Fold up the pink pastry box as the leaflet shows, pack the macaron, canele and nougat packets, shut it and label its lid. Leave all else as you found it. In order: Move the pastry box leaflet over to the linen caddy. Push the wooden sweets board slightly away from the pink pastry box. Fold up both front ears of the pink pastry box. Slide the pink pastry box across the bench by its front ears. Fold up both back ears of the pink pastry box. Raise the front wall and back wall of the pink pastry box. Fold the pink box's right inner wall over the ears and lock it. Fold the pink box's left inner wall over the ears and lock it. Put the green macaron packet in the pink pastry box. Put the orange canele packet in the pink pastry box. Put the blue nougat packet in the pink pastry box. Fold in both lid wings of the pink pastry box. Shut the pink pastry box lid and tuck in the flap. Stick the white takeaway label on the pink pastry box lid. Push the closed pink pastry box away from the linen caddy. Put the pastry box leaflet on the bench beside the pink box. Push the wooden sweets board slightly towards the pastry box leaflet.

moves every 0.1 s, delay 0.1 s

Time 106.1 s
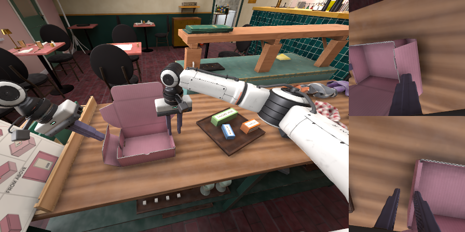C542 R501611350502600501402502478029e567551318 L431601335546586520415550482000e373541252 E488542

L500502501500500500540
L500502501500500500540
L500502501500500500540
L500502501500500500540
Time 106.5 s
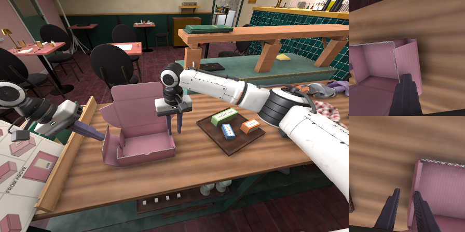C542 R501611350502600501402503478030e567551318 L431602335546586521415550482004e373541251 E488542

L500501501500500500540
L500501501500500500540
L500501501500500500523
hold
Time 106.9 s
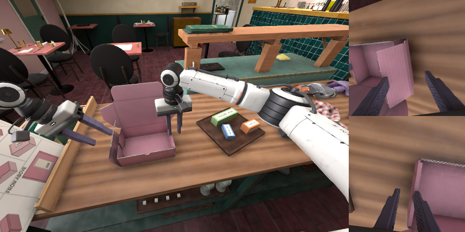C542 R501611350502600501402502478030e567551318 L431602335546586521415550482078e373541251 E488542

L506503503500500499500
L518508505500500497500
L525514506500500497500
L525518506
